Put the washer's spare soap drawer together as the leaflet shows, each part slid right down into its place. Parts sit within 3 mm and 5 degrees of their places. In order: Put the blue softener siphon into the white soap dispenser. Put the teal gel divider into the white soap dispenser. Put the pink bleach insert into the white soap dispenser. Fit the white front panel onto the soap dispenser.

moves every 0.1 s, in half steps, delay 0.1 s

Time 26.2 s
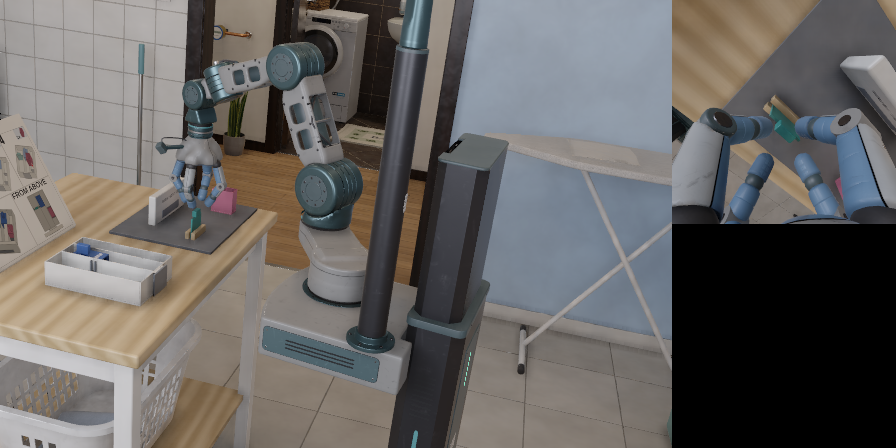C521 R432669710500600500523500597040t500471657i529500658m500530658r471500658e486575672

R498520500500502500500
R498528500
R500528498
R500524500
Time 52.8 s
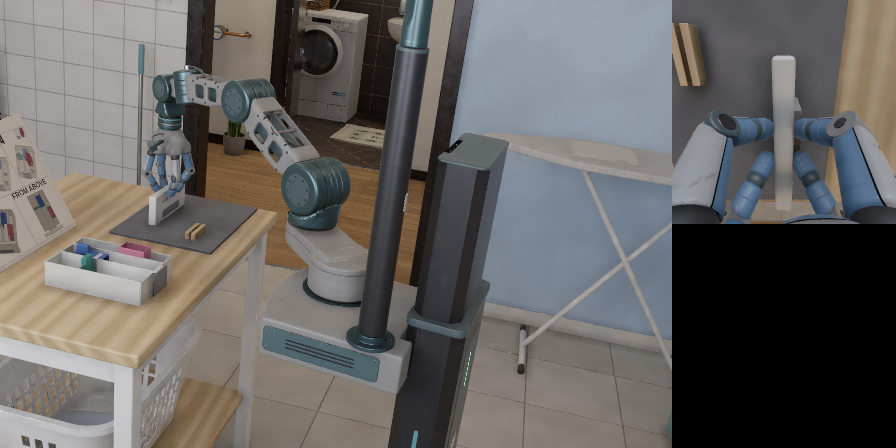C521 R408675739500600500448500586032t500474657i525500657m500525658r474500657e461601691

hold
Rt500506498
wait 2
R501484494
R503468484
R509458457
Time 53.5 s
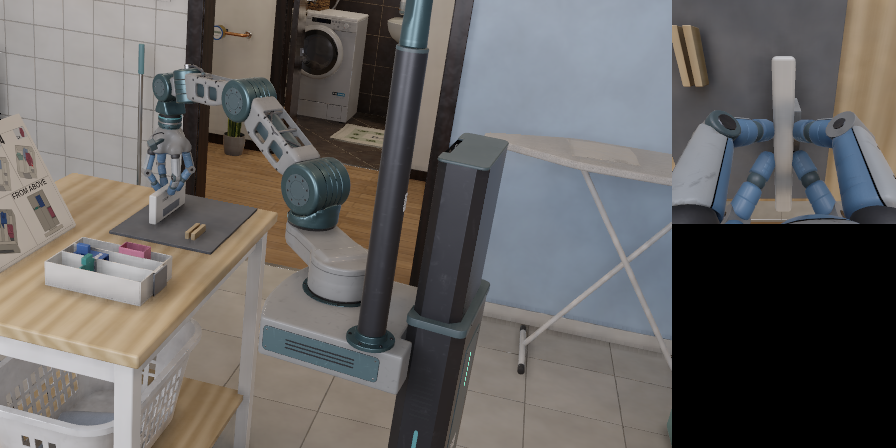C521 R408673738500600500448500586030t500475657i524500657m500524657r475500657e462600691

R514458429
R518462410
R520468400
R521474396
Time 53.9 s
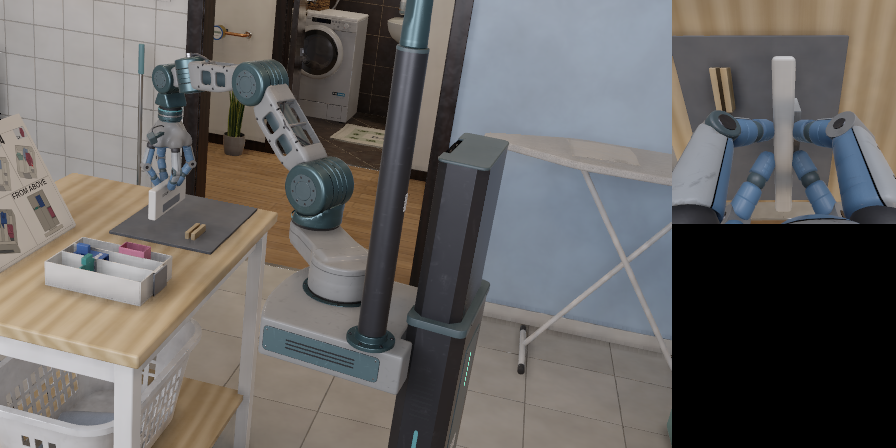C521 R411665726500600501448499586030t500475657i524500657m500524657r475500657e468588682

R521478394
R521482394
R521484394
R520484392
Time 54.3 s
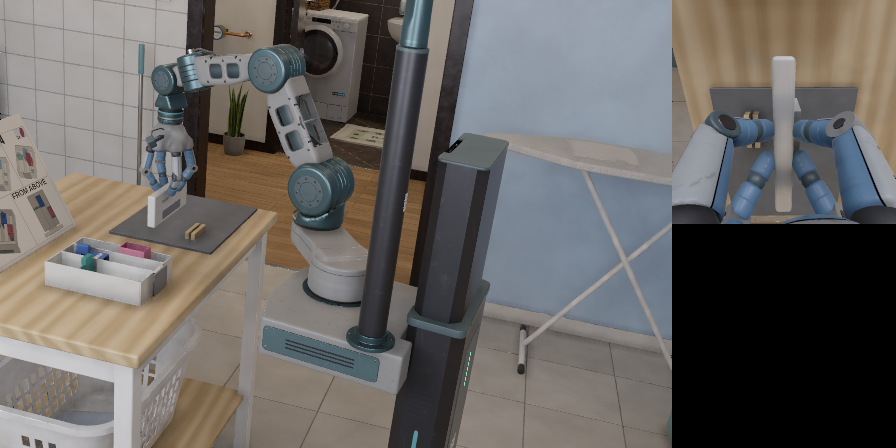C521 R415661703500600501448499586030t500475657i524500657m500524657r475500657e477577670

R520484392
R519484394
R521484394e540486468
R521486394
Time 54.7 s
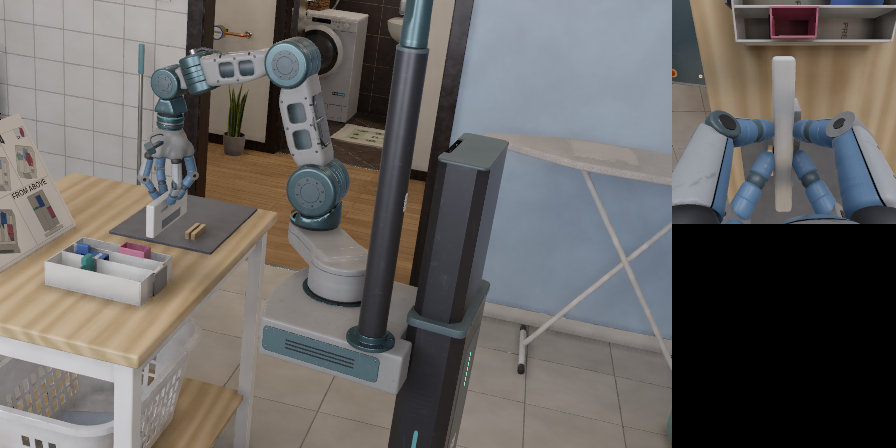C521 R420657678500600501448499586030t500475657i524500657m500524657r475500657e485571659

R521486394
R518488391498498500500
R519490394
R520494398
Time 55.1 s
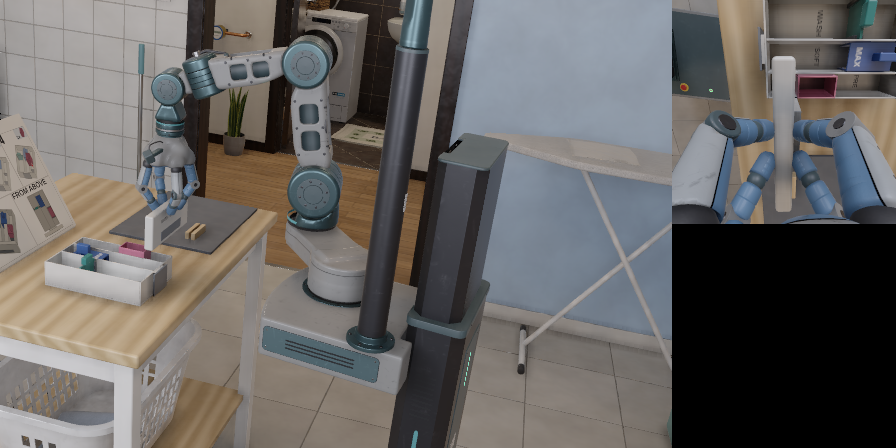C521 R424655655499600501448499585030t500475657i524500657m500524657r475500657e493569653

R518500400
R516514407
R515524423
R510532453
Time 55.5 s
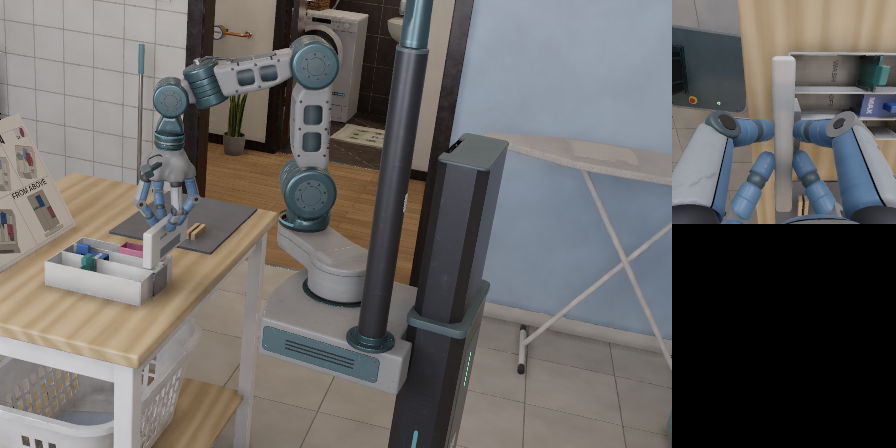C521 R428656637499600501448499585030t500475657i524500657m500524657r475500657e496568649

R504532480
R501520496
Ri491499497r507499498
Ri491499497r507499498
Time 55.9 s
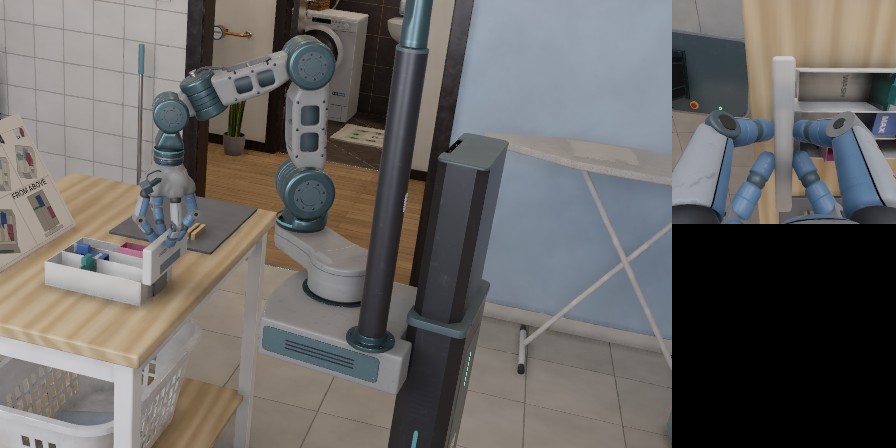C521 R429662631500600500448500585030t500475657i524500657m500524657r475500657e493568648

Ri491499496m500492496r507499497
Ri491499496r507499497
R502502502i491499496r507499497
R503506505i492499497r507499498
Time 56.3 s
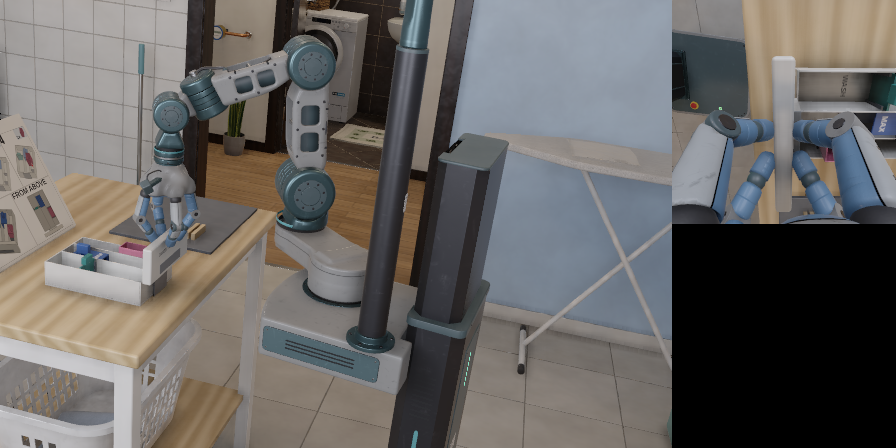C521 R429662631500600500448500585030t500475657i524500657m500524657r475500657e493568648

R502510502498500500500i492499497r507499497
R500510500i492499497r507499497
R500512500i492498497r508498497
R502512500i491498497m500492497r507498497
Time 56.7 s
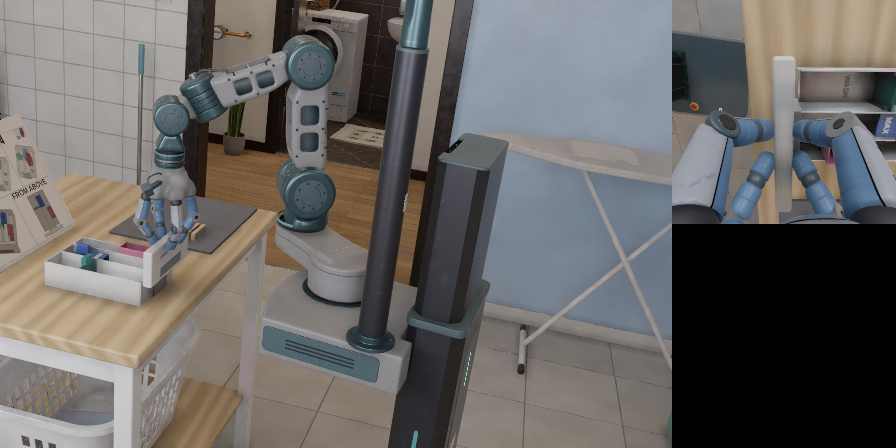C521 R429663631500600499448501585030t500475657i524500657m500524657r475500657e493568648

R502510500i491498496r507498497
R500510500i491498496r507498497
R500510500i491498496r507498497
R500512500i492498497r507498497
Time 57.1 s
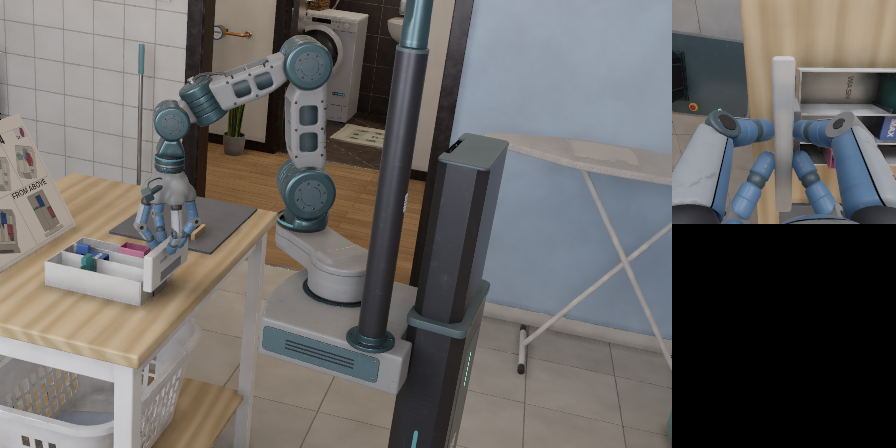C521 R429666631500600499448501585030t500475657i524500657m500524657r475500657e492568648

R500512500i492498497r507498497
R500512500i492498497r507498497
R500510500i492498496r507498497
R500510500i491498496r507498497
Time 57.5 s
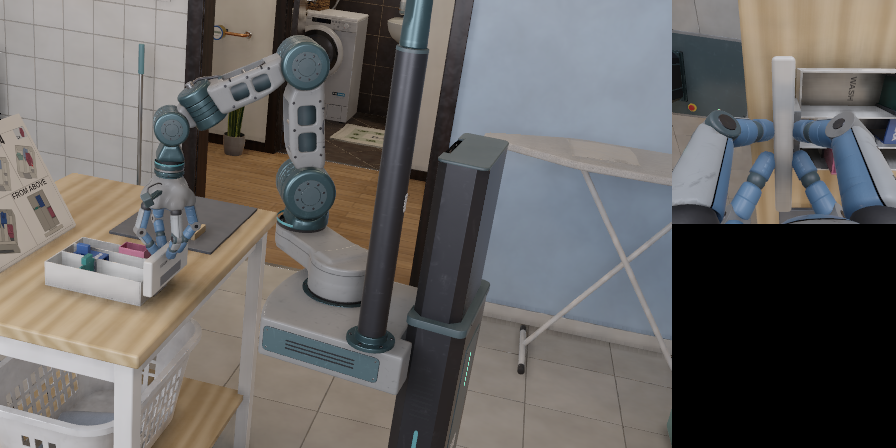C521 R429669631500600499448501585030t500475657i524500657m500524657r475500657e490568647

R500510500i491498496r507498497
R500510500i492498497m500493497r507498497
R500510500i492498497r507498497
R500512500i492498497r507498497
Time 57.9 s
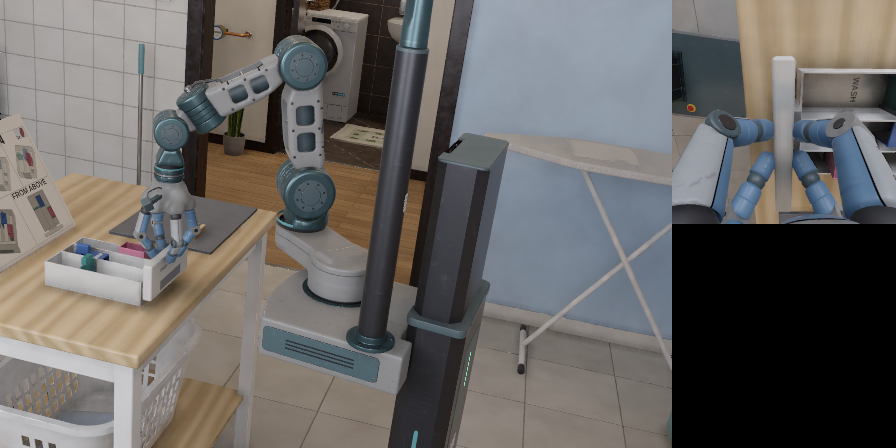C521 R429671631500600499448501585030t500475657i524500657m500524657r475500657e489568647

R500512500t500506497i491498496r507498497
R500512500i491498496r507498497
R500510500i491498496r507498497
R500510500t500506498i492498497r507498497
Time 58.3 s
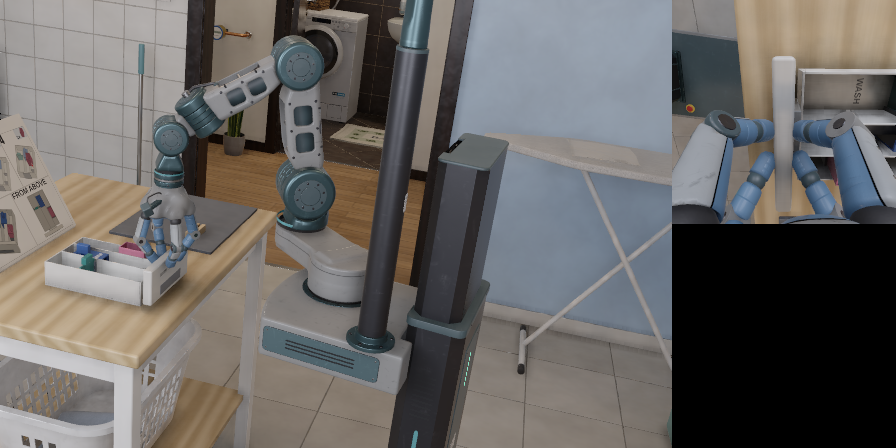C521 R429674631500600499448501585030t500475657i524500657m500524657r475500657e488569646

R500510500i492498497r507498497
R500510500i492498497r507498497
R500510500i491498497r507498498
Ri491498497r507498498
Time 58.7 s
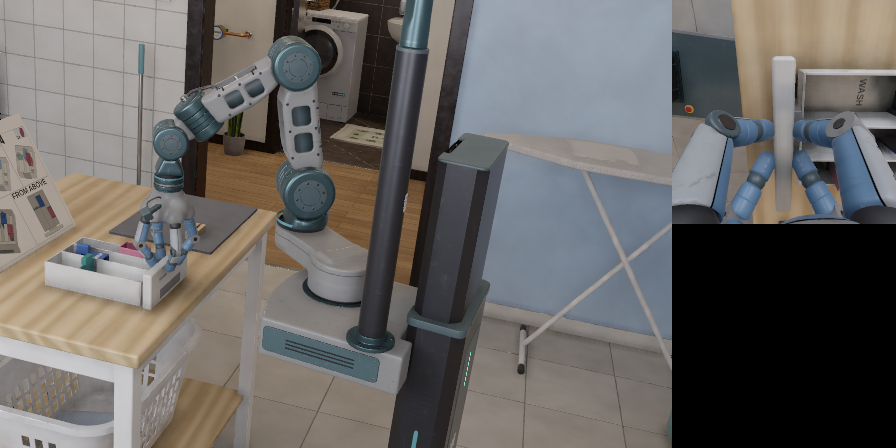C521 R429676631500600499448501585030t500475657i524500657m500524657r475500656e486569646

Ri491498496r507498497
Ri492498496r508498497
Ri492498496r508498497
Ri492498497r507498497
R500502500t500503499i496499499m500497499r503499499
Rt500499500i500500501m500501500r499500500
Rt500497500i502500500m500503500r497500500
Rt500496500i504500500m500504500r496500500
Rt500490500i512500499m500511500r490500500
Rt500490500i513500499m500510500r489500500
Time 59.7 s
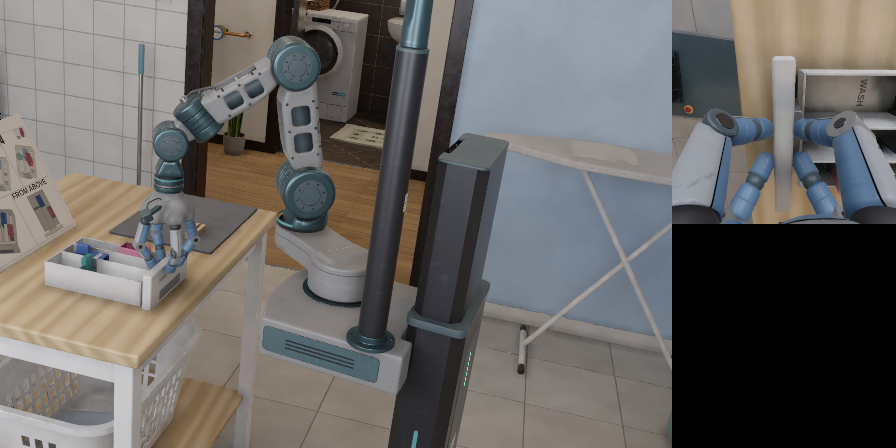C521 R429677631500600499448501585035t500472657i526500658m500526657r472500657e486569646

Rt500494500i509500499r494500500
Ri503500500
R500490502
R500476502r501500501
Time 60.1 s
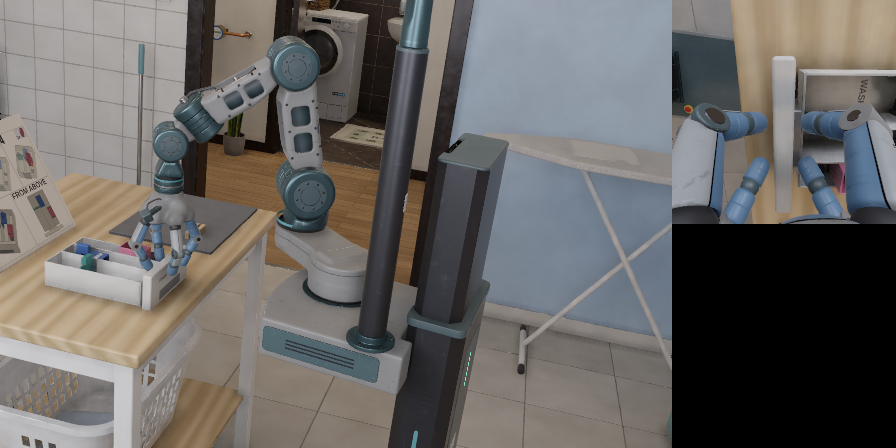C521 R429677631500600499448501585053t500464657i537500657m500535657r463500657e486569646

R502456500
R504438499
R513428497
R524426495
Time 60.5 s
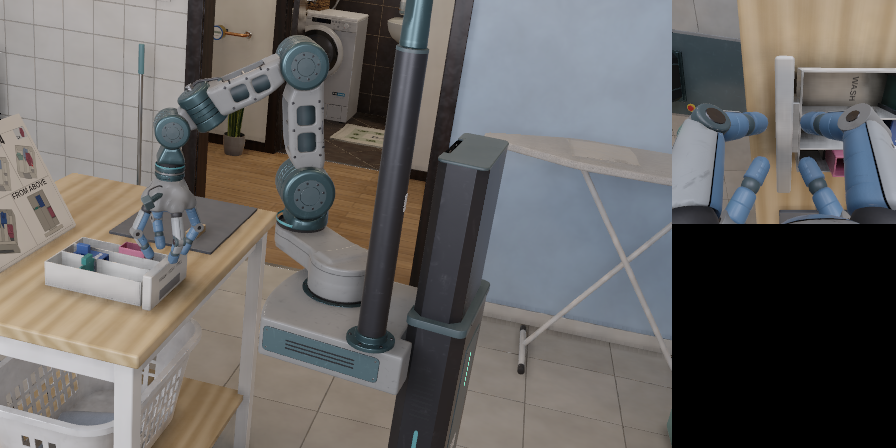C521 R430668631500600499448500585053t500464657i536500657m500536657r464500658e491568647

R534430493
R541436491
R539450492
R528464494
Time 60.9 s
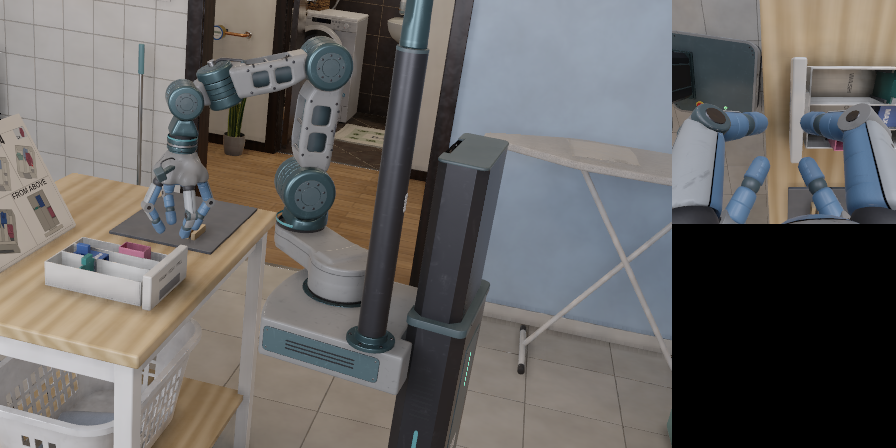C521 R435655630499600499448500585053t500464657i536500657m500536657r464500658e503568650

R517480498
hold
R500500500500500500500
R500500500
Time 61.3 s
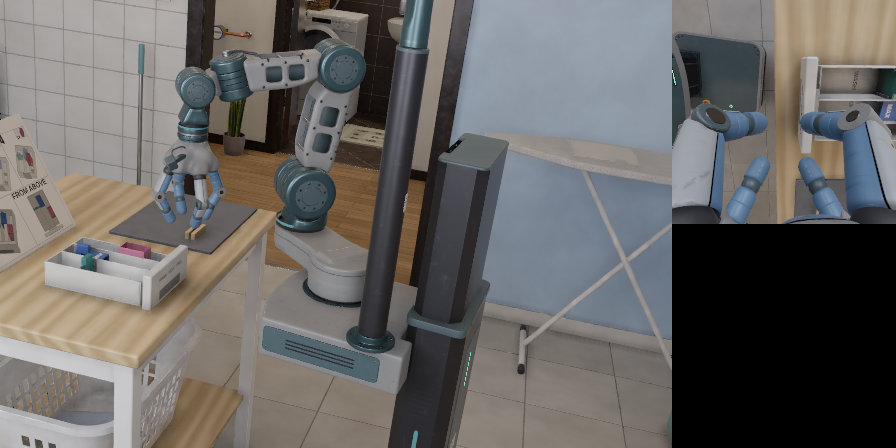C521 R440648629500600499448500585053t500464657i536500657m500536657r464500658e508569652

hold
hold
hold
hold
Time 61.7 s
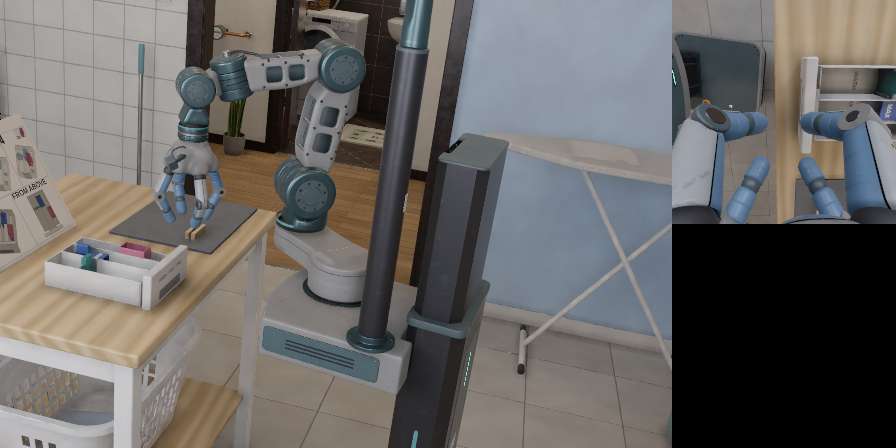C521 R441648629499600499448500585053t500464657i536500657m500536657r464500658e508569652

hold
hold
hold
hold
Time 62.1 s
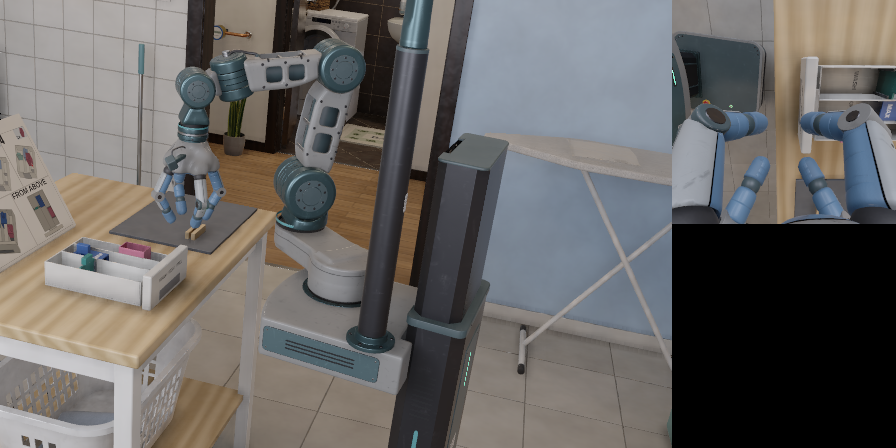C521 R440648629499600499448500585053t500464657i536500657m500536657r464500658e508569652

hold
hold
hold
hold
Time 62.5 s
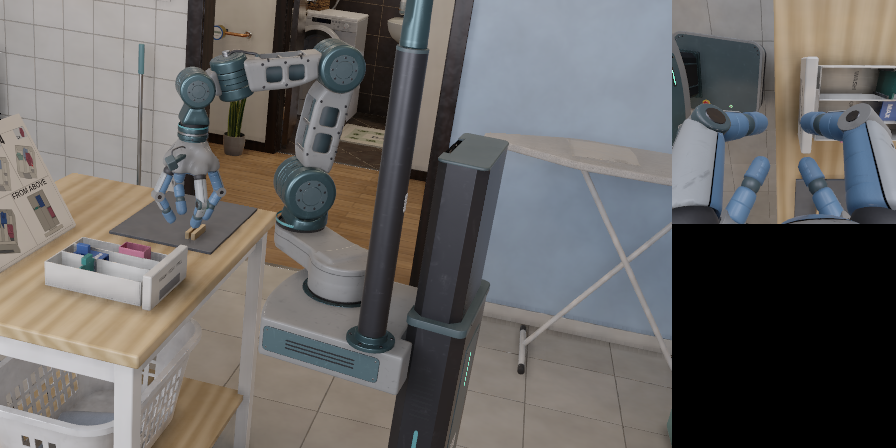C521 R440648629499600499448500585053t500464657i536500657m500536657r464500658e508569652

done
